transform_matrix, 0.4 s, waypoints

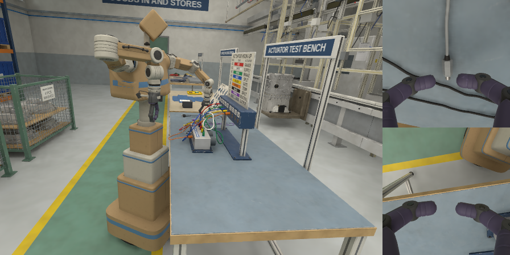R 298 -361 241, -1 0 -100, -29 96 0, 22, tips 0 -20 130, 0 19 131. L 224 629 40, -11 9 -99, -58 -81 -1, 25, tips 0 21 130, 0 -21 130. Base. Camera 842 -1214 550, -35 88 -32, 92 39 5
right matrix: -0.956 -0.292 -0.009 0.298 -0.292 0.956 -0.002 -0.361 0.009 0.000 -1.000 0.241; gripper: 0.022; thumb: 0.000 -0.020 0.130; index: 0.000 0.019 0.131
left matrix: 0.807 -0.580 -0.111 0.224 -0.573 -0.815 0.086 0.629 -0.140 -0.006 -0.990 0.040; gripper: 0.025; thumb: 0.000 0.021 0.130; index: 0.000 -0.021 0.130
base: 0.000 0.000 0.000

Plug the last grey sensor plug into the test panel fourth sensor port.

right matrix: -0.956 -0.292 -0.009 0.298 -0.292 0.956 -0.002 -0.361 0.009 0.001 -1.000 0.240
left matrix: 0.808 -0.578 -0.114 0.223 -0.571 -0.816 0.085 0.627 -0.142 -0.004 -0.990 0.001; gripper: 0.018; thumb: 0.000 0.019 0.130; index: 0.000 -0.018 0.130
